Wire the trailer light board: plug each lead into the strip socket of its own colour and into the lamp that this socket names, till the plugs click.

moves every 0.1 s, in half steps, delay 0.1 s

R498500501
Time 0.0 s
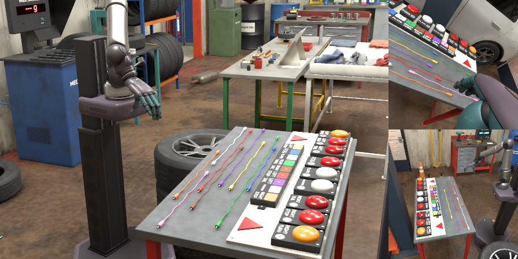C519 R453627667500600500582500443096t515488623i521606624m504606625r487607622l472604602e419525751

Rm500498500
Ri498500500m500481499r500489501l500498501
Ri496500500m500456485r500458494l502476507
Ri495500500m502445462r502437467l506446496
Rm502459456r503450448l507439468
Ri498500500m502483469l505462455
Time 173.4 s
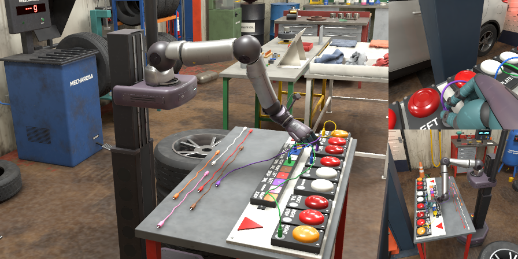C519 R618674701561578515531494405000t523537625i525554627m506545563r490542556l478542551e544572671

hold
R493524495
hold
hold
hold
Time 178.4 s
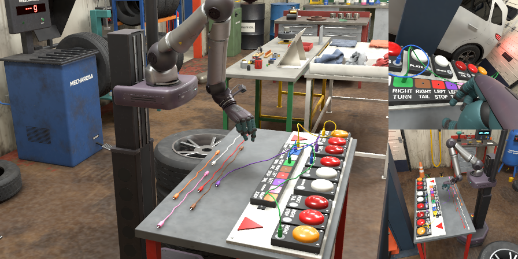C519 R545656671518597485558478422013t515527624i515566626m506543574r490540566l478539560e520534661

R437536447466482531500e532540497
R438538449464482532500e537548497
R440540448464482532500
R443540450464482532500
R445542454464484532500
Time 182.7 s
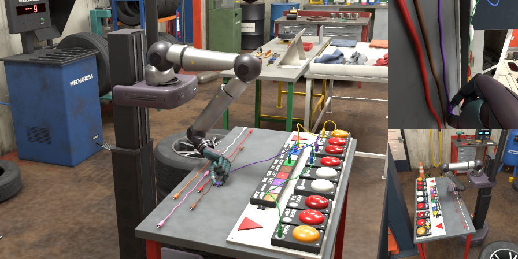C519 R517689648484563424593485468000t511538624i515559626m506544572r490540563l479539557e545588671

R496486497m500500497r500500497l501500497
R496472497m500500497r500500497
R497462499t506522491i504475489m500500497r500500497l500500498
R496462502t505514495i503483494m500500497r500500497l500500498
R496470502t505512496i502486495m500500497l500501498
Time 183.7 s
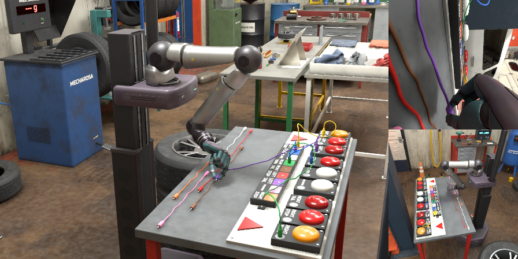C519 R517682647483564425593486467000t512537624i517558626m507545563r490541557l479541552e545580671

R500498500
R505488497504504495500
R512476494512508489500e482454478
R521466489520512481500e472426463
R526462485528516475500e458410454
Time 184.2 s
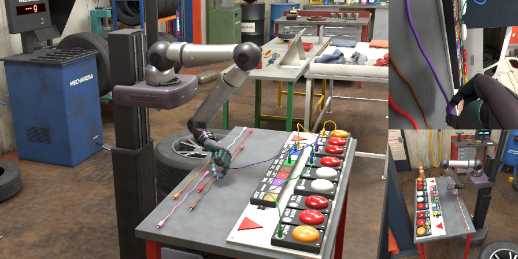C519 R518679647484568429592483464000t512537624i517558626m507545563r490542556l478542551e543574668

R534462483532518470500e453400457
R539462480534520469500e445396458
R545462479534520469500
R549462477534522469500
R553464475536522468500
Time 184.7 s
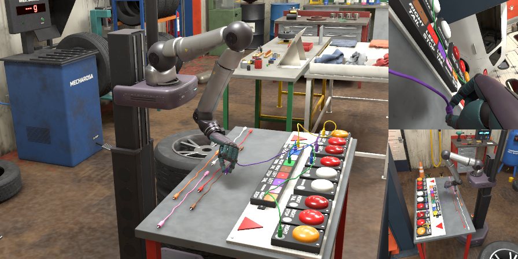C519 R527673644491585448581476447000t512537624i517558626m507545563r490542556l478542551e532554660

R556466474535520467500
R557466471535520467500
R558468473533520468500
R558468473534520469500
R556470474534522469500
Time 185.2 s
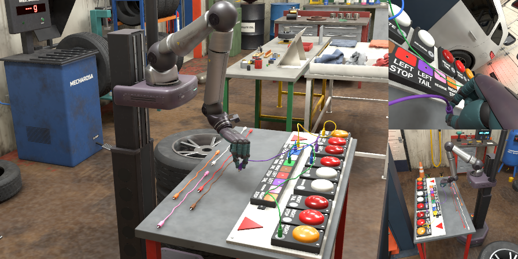C519 R539667639505595469567474430000t512537624i517558626m507545563r490542556l478542551e519539655

R556472474536520468500
R554474474536520468500
R550474475536520468500
R548478475534522469500
R543482478534522469500
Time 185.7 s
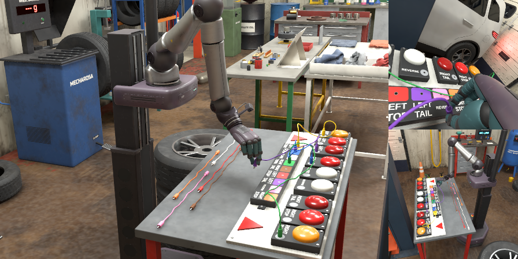C519 R551662635523597491550480416000t512537624i517558626m507545563r490542556l478542551e507532651

R541488479533522468500e444510457
R536496482533520468500
R532506484533520468500
R527516486536520468500
R523528488536520468500
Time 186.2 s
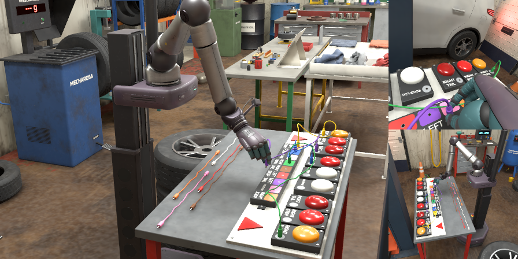C519 R559662632543590508534492406000t512537624i517558626m507545563r490542556l478542551e497537641

R520540490534520469500
R514550493528520472500
R510548497521514480500
R504540500
hold
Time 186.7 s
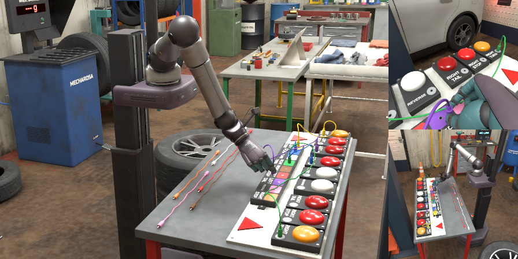C519 R563670631559579518523505403000t512537624i517558626m507545563r490542556l478542551e489552631

R499510503i501487496r500501499
hold
R498500501
hold
hold
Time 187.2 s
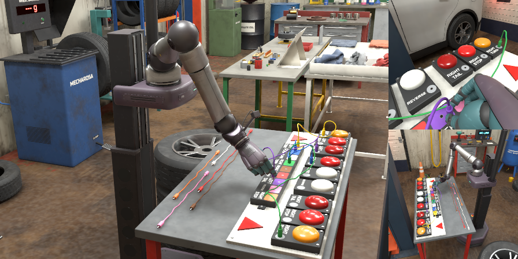C519 R563672631560578518523505403000t512537624i516559626m507545563r490543556l478542551e489553630

hold
hold
R499498503
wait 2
R507500505497500499500
R513502507496500497500
R521506510494500496500
R523508511494500496500
R523510511
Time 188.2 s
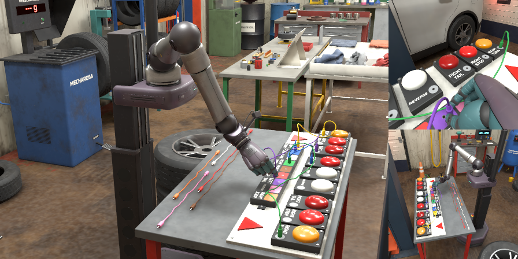C519 R566672631560578517523503403000t512537624i516559626m507545563r490543556l478542551e492555630

R518510509496500497500
R510508506
R504506503
hold
hold
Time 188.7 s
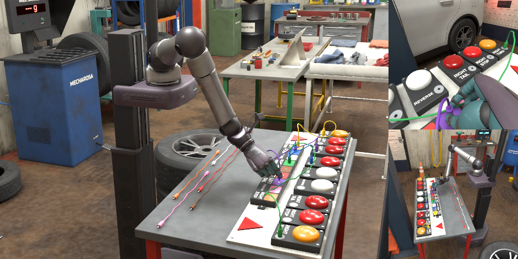C519 R569674633561577515523501403000t512537624i516559626m507545563r490543556l478542551e495558630

R498500501
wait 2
R498500501498500501500
hold
R498506501499500503500
R498512501498500501500
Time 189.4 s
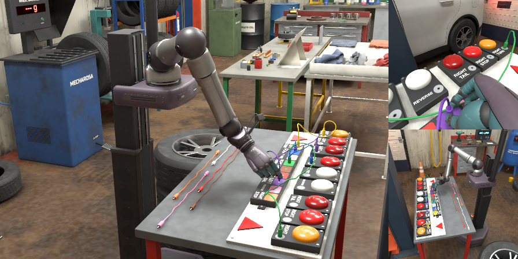C519 R569675632561578515523500403000t512537624i516559626m507545563r490543556l478542551e495558630

R498516501494500501500
R497516504490500498500
R496514506490500498500t502516494i502484494
Rt501519493i502481493
Rt501521492i503479491
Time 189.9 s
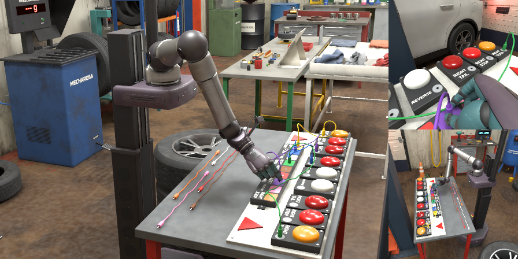C519 R569677632562578510523495403000t514537624i516559626m507545563r490543556l478542551e497561630

Rt502523491i505476490
Rt502525489i505474488
Rt502526489i505473488
hold
R499506503503500501500t501513495i502486495
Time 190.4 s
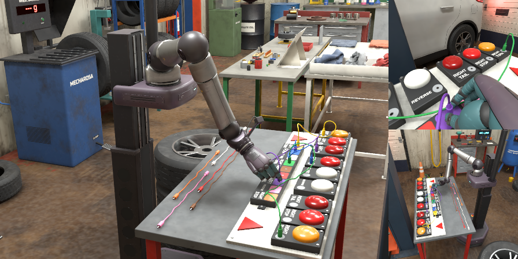C519 R569677632562578510523495403000t514537624i517558626m507545563r490543556l478542551e497562630

R498502501505500502500t501500500i499500500
R500500500506500504500t500498500i499502500
R499496498509500504500t500496500i499504500
R502486499t500492500i499508499m500500502r500499502l500499501
R499470498505500502500t501491500m500497504r500497503l501497503
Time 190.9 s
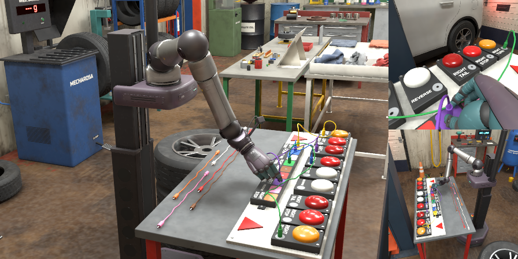C519 R569676632560579513523499403007t514532624i515563626m507545563r490543556l478541551e496560630

R498466501t501495500i500503499m500500505r500498506l501498505
R498474501m500498505r500499504
Rm499500507l500500502
Ri500499500r500500502l500500502
Rm500501504
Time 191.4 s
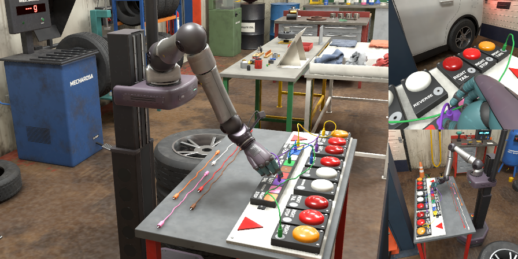C519 R569672632560579514523501403013t515527624i515567625m506543572r490541562l478539556e495555632

Rr500500502
Rt500504500i500496500r500500504l500500503
R498498501i500496500r500500503
R500498500t500504500i500495500
Rt500504500i500495500
Ri500495500
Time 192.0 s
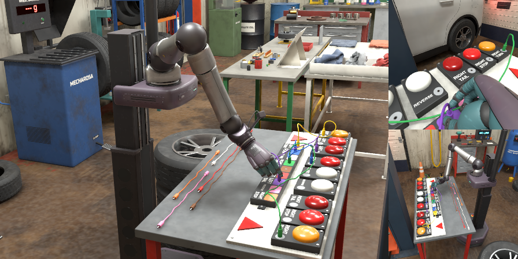C519 R569672632560579514523501403006t515531624i515562625m507543574r490541566l478539560e495555632

R498498501t500504500i501495500
Rt500504500i501495500
Rt500504500i501495500
Rt500502500i500497500
Rt500503499i500495498l501500499
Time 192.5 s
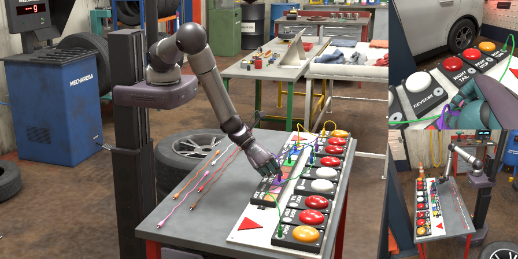C519 R569672632560579514523501403000t515536625i516556626m507543574r490541566l478539560e495555632

Rt501508497i501492496m500500497r500500497l501500497
Rt501510496i502490496
Rt501511496m500500497r500500497l501500497
Ri502490497m500500497r500500497l501500497
Ri502489496m500500497
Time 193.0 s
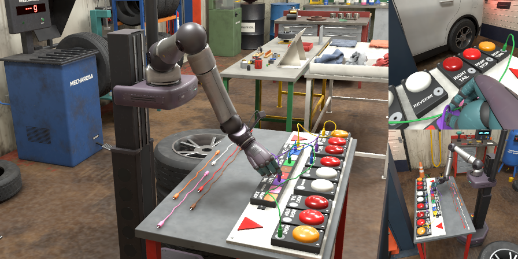C519 R569672632560579514523501403000t515537624i517555625m507544571r490540563l479539556e495555632

Rt501511497m500500497r500500497l500500498
Rm500500497r500500497l500500498
Ri501489496m500500497l500500498
Rm500500497r500501497l500501498
hold
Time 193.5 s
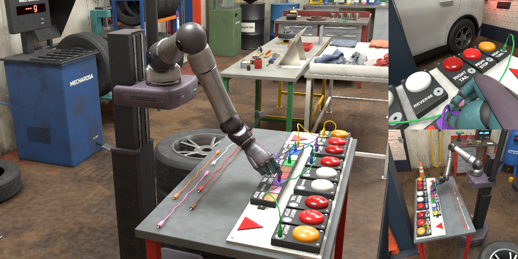C519 R569672632560579514523501403000t515537624i516554625m507544565r491540558l479539552e495555632

R497502504497500499500m500501498
R496506505t501512496i502488495m500501498r499501499l500501499
R496510506496500500500
R496514506496500500500t501514496i502486495r499501499l500501499
R498516505496500500500t501514495r500502499
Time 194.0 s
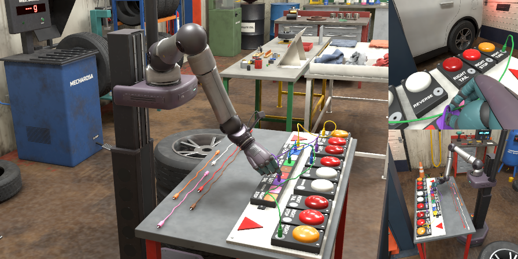C519 R569672632561579513523498403000t516536624i516554625m507545563r490542556l478541551e496556631

R498520505496500500500l500501500
R497524504496500500500
R496526505496500500500
R496528505496500500500
R498524505
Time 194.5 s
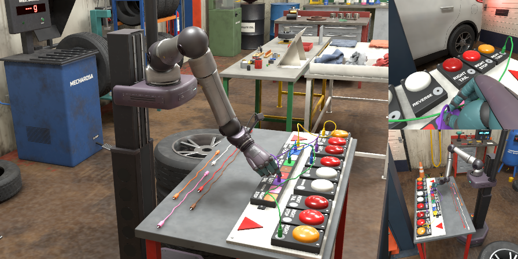C519 R569674632562578509522494403000t517536624i516553625m507545563r490543556l478542551e497559631

hold
hold
hold
R497506504506500504500t499511497i502489496
R497494504509500504500t500504499i501496499
R496492502512500505500t500499500i500501500
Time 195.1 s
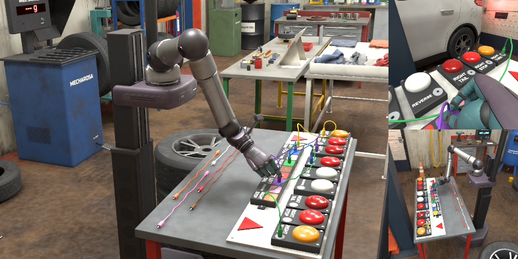C519 R569674632562578509522494403000t518537624i516554626m507545563r490543556l478542551e497559631

R496492502512500505500t500497500i499503500
Rt500495500i499504500
R495494503505500502500t499490500i498511499m500499505r500498504l501498503
R481482498t499494500i499512498m500499504r500499503l501497504e476486497
R465468493t498497500i499507499m500499508r500498507l500499504
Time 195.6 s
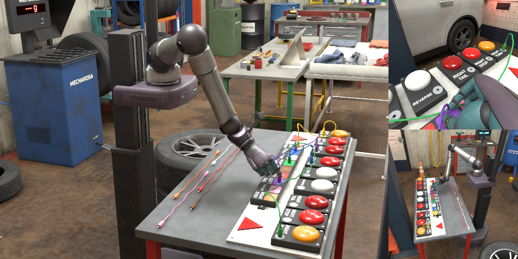C519 R568673632560579514522500403009t517529624i515563625m507544565r490542558l478541552e495555631

R442444487i500501500r500499504l500499503
R425428485i500498501m499501504r500500504
R410424481m499500502r500500502l500500502
R401432483m500500502r500500502
R405448486m500500502r500500502l501500502
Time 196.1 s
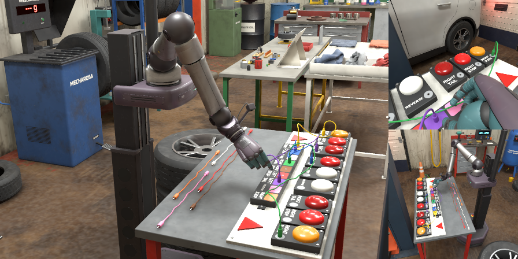C519 R556661629560579514522500403012t515528624i515566626m506543572r490541564l478539557e480542633

R417464491m500500502r500500502l501500502
R444480495r500499501
Rr500499501l500500501
hold
hold
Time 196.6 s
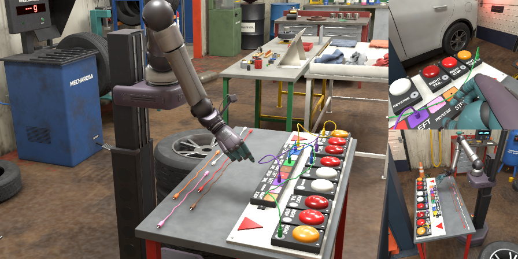C519 R543656627560579514522500403012t515528624i515566626m506543574r490540566l479539559e469537635

hold
R497498513500506504500
R497496524498514510500
R498496539497524517500
R500498549498534523500
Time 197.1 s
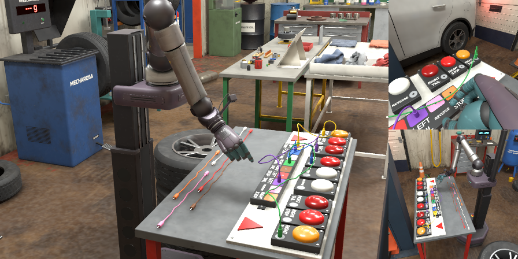C519 R542655629558580512519501402012t515528624i515566626m506543574r490540566l479539559e475534637

R500500558498538528500
R499502564499540530500
R500502570502540530500e611476564
R499504577505542531500e603484564
R502506582507542530500
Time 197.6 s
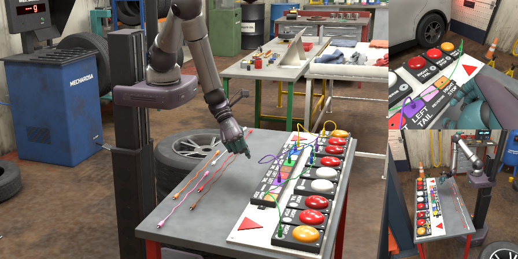C519 R542656640544590498492502400012t515528624i515566626m506543574r490540566l479539559e498529648

R503508589508542529500
R504510592510542529500
R504510597512542528500
R506512600515542528500
R505514603516540528500e557534520
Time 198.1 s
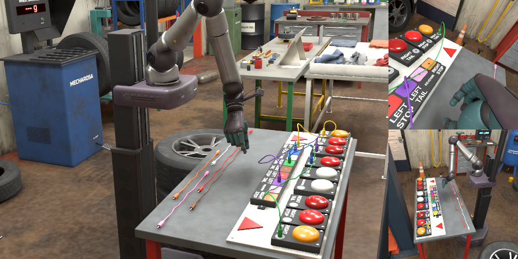C519 R542658657524597494463503407012t515528624i515566626m506543574r490540566l479539559e514530658

R505514603518540527500e553542511
R504516604519540524500e550548506
R504516604521542523500
R505518603521542523500
R505518603522542520500
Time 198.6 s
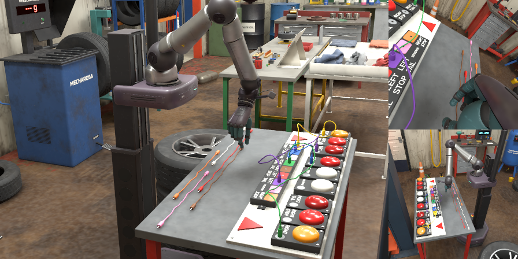C519 R543661678506600501438505422012t515528624i515566626m506543574r490540566l479539559e524539660

R506518600523540519500
R504520599524540517500
R504520597526540516500
R503522595528542515500
R503522590527542513500
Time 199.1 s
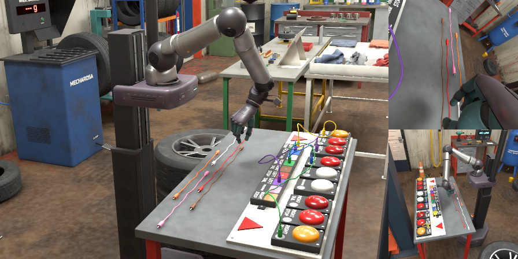C519 R544665699496598517418507443012t515528624i515566626m506543574r490540566l479539559e531550660

R502522587528540510500
R502522582528540510500
R502524578529540508500
R502524573530542507500
R501524567531542504500
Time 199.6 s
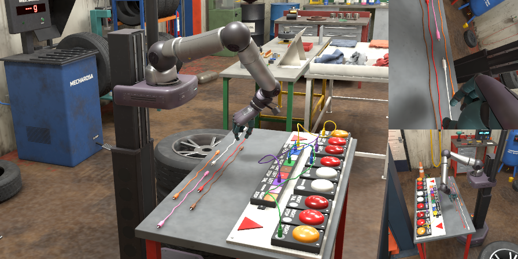C519 R545670717496593536405508470012t515528624i515566626m506543574r490540566l479539559e533562656

R500524561530542502500
R498524553530542501500
R497526547530540498500
R495526539529540496500
R496526531529540496500
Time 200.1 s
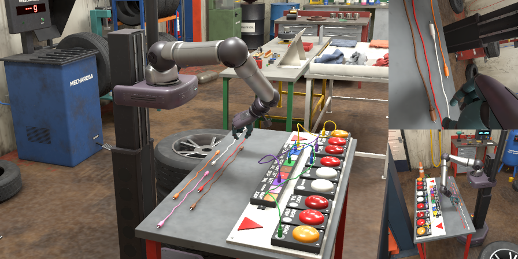C519 R546675729508584554400510500012t515528624i515566626m506543574r490540566l479539559e528574647

R496524522525534496500
R497520515518526495500
R497514508
hold
R498502501502502499500
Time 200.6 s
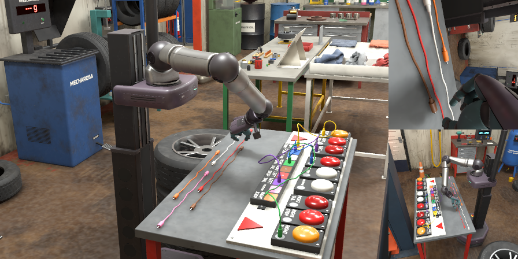C519 R546679733522575562403511521012t515528624i515566626m506543574r490540566l479539559e521582641

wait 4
R497500499
hold
hold
R496506497505504504500t500502500i500497500
R496510497512508510500t500507498i501492498m500500499r500500498l500500499e476548483
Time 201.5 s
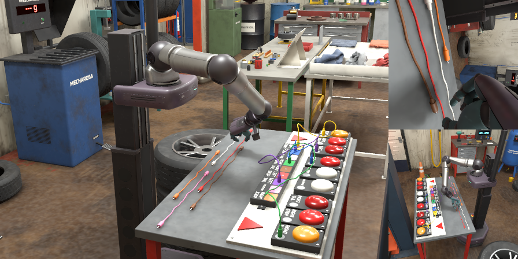C519 R546679733522575563403511521012t515528624i515566626m506543574r490540566l479539559e521583641

R498518496520514517500t500502499i500497499m500501500r500500499l501500500e458582474
R498522496524518521500t501506498i501494498m500500499r500500499l500500499e449600474
R498528496527520522500t500499501i500501501m500500501r500500501l500500501e442608478
R498532496527520522500t501504500i501495499m500500499r500500499l500500499e442610487
R499534498521516519500t500508498i501491497m500500497r500500497l501500497e453592495
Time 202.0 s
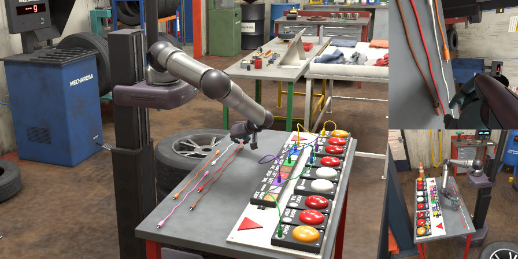C519 R546683733520568570405495532004t515533623i516560625m506543574r490540565l478539559e511601636

R497534499514510513500t499497501i499504501m500500501r500500501l500500501e472566503
R497528499l500500502
R498522501r500500502l500500502
Rt500497501i499503501
Rt503497501i500501500
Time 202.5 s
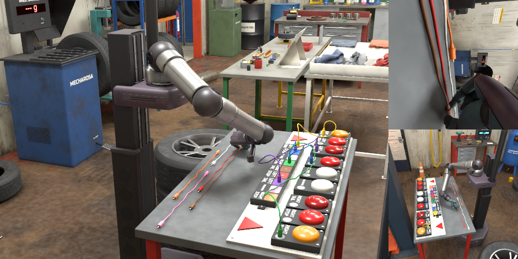C519 R546688732519564575408486536005t512533624i515563625m506543575r490540566l479539559e508610637

Rt505496501
R498504501t506496501
Rt507495501
hold
Rt509495502
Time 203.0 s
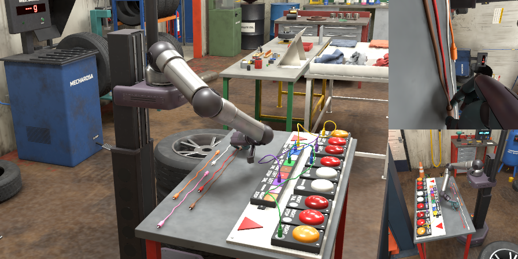C519 R546689732520564575408486536006t511532623i515563625m506543575r490540566l479539559e507610637

Rt509494502
Rt510494502
Rt511494502
R498508501t505502501i500496500
R498512501t504503501
R498514501t504504500i501495500
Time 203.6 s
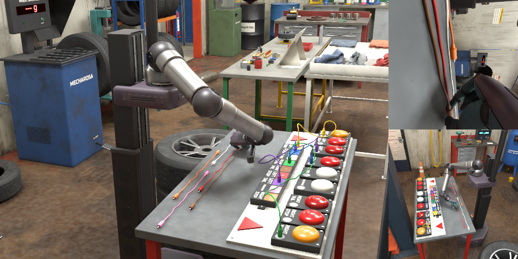C519 R546689732520563575408486536005t511533624i515562625m506543575r490540566l479539559e507610637

Rt505504501i501495500
Rt505505500i501494500
Rt505506500i501493500
Rt506510497i502490496m500500499r500500499
Rt507519493i504481491m500500497r500500497l500500497
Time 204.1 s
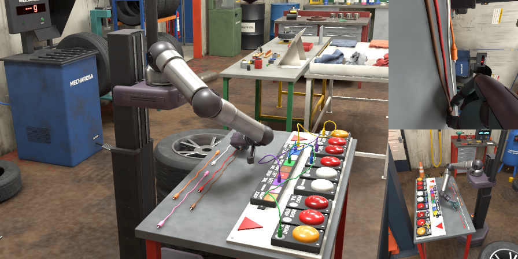C519 R546689732519563575408485536001t510535625i515559627m506543575r490540566l479539559e507610637

R499508503t507526489i505473487l501500497
R499498503i505474488m500500497r500500497
R500488500i505473488m500500497r500500497l501501498
R499474503m500500497l500500498e485498492
R498462501t506521491i504477490m500500497r500500497l500500498e479502490
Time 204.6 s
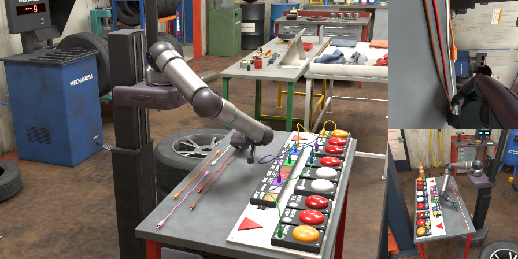C519 R546688732519564575408485536000t511538624i516558626m506544570r490540561l479540556e507610637

R496462502t506514495i503485494m500500497r500500497l500500498e481498489
R497470499t505511497i501488496m500500497l500501498
Ri500488496m500500497r500501498l500501498
Rt505512496m500500497l500501498
Rt504513496r499501499
